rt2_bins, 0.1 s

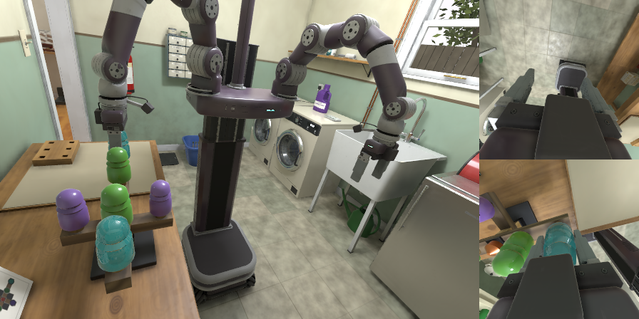R 222 -478 1031, 0 0 -100, -100 10 0, 56. L 515 251 1039, 0 0 -100, 0 -100 0, 94. Base. Camera 896 -429 1351, -79 42 -45, 40 91 15

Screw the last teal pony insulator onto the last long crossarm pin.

0 127 128 128 128 127 85 129 128 128 128 128 128 128 0 128 128 128
